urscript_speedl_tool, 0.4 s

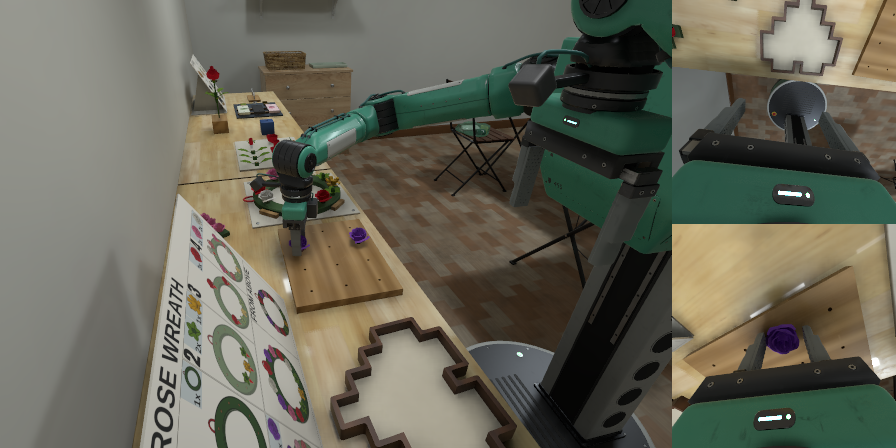R -83 480 722, 0 100 0, 6 0 100, 54. L 237 194 339, 0 100 0, -22 0 98, 110. Camera 520, 0 51 86, 100 -1 0

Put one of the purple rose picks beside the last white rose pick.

speedl(in_tool([0.000, -0.002, 0.001, 0.00, 0.00, -0.02]), a=5) # right
rq_move(176) # right
speedl(in_tool([0.000, 0.000, 0.000, 0.00, 0.00, 0.00]), a=5) # left
rq_move(0) # left
